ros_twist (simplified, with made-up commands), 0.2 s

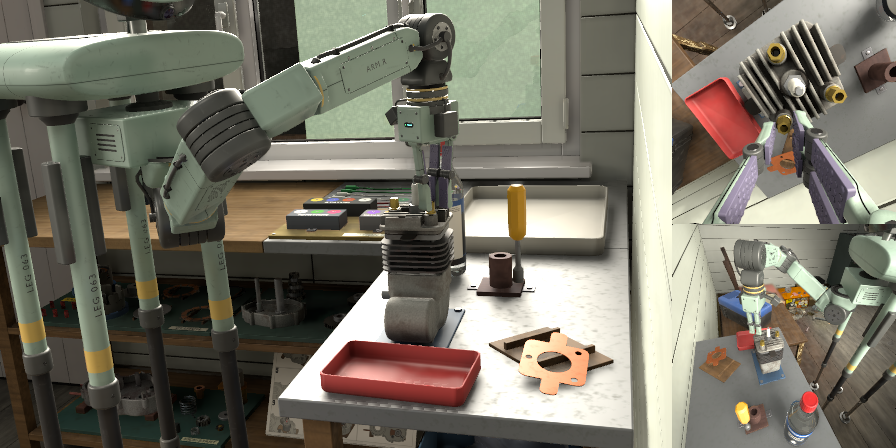R 589 198 235, 0 0 -100, 16 99 0, 19. Base. Camera 1313 -813 536, -65 71 -26, 75 66 -8

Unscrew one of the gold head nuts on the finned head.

twist: {linear: {x: -0.001, y: -0.010, z: 0.000}, angular: {x: 0.00, y: 0.00, z: -2.08}}
gripper: {position: 0.019}
cmd_vel: {linear: {x: 0.000, y: 0.000}, angular: {z: 0.00}}
